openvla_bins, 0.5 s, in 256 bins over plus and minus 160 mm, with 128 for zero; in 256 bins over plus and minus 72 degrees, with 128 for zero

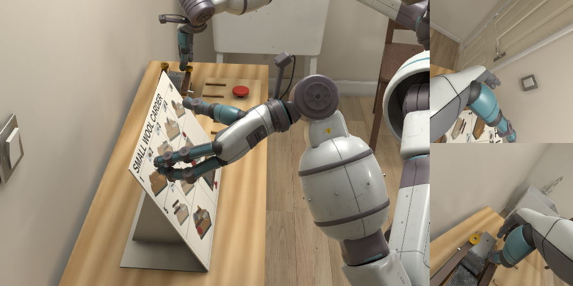R -89 -264 1872, -2 84 55, -11 -54 83, 41, tips 38 26 153, 34 87 155, 9 87 154. L -66 -18 1064, -92 -8 39, 30 -79 54, 119, tips 21 14 152, 30 -130 154, 6 -130 154. Base. Camera 923, 0 -83 -55

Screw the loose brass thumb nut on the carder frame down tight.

118 141 108 128 128 128 65 115 128 127 128 128 128 128 128 128 128 128 128 128 128 128 255 128 128 128 128 128 128 128 128 128 128 128 128
